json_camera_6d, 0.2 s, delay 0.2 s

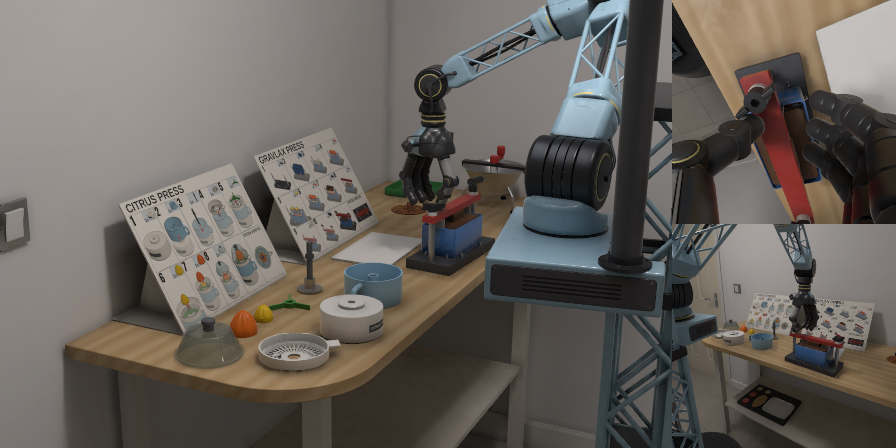R 234 -68 2463, 1 96 27, -64 -21 74, 41, tips 0 -32 175, 30 32 178, 0 33 178, -30 32 178. Base. Camera 813, 0 -96 -28
{"arm": {"position": [0.234, -0.068, 2.463], "rotation": [-0.770, 0.180, -0.612, -0.638, -0.208, 0.741], "gripper": 0.041, "thumb": [0.000, -0.032, 0.175], "index": [0.030, 0.032, 0.178], "middle": [0.000, 0.033, 0.178], "ring": [-0.030, 0.032, 0.178]}, "base": [0.000, 0.000, 0.000]}

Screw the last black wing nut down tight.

{"arm": {"position": [0.227, -0.058, 2.432], "rotation": [-0.755, 0.185, -0.630, -0.656, -0.205, 0.726], "gripper": 0.045, "thumb": [0.000, -0.036, 0.176], "index": [0.030, 0.033, 0.178], "middle": [0.000, 0.033, 0.178], "ring": [-0.030, 0.033, 0.178]}, "base": [0.000, 0.000, 0.000]}
